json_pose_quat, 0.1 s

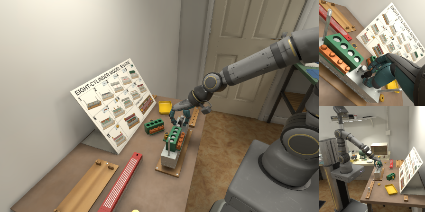R 424 97 111, 0 0 -100, 94 35 0, 25, tips 13 19 104, 20 57 105, 5 57 105. Base. Camera 151 532 521, 55 -63 -54, -76 -65 -1
{"arm": {"position": [0.424, 0.097, 0.111], "rotation": [0.000, -0.572, -0.820, 0.002], "gripper": 0.025, "thumb": [0.013, 0.019, 0.104], "index": [0.020, 0.057, 0.105], "middle": [0.005, 0.057, 0.105]}, "base": [0.000, 0.000, 0.000]}

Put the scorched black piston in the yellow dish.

{"arm": {"rotation": [0.001, -0.572, -0.820, 0.002], "gripper": 0.018, "thumb": [0.013, 0.023, 0.104], "index": [0.020, 0.052, 0.105], "middle": [0.005, 0.053, 0.105]}}
